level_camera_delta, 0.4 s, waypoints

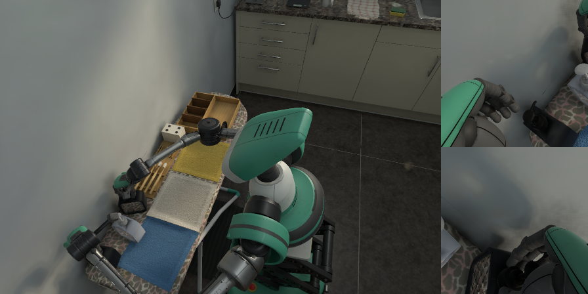R -438 1022 615, 0 100 1, -98 0 21, 27, tips 16 26 124, 21 67 125, 4 69 126, -12 62 121, -28 63 109. L -467 907 357, -1 100 0, 79 1 -61, 54, tips 15 -12 125, 21 -81 125, 4 -81 125, -12 -82 122, -28 -84 109. Base. Camera 1903, -4 76 65, 100 5 0

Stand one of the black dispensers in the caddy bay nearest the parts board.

R502479500500500500486t501520494i499489497m500492498r500501500l500500500 L500500500500500500501t500500500i500499500m500500500r500500500l500501500
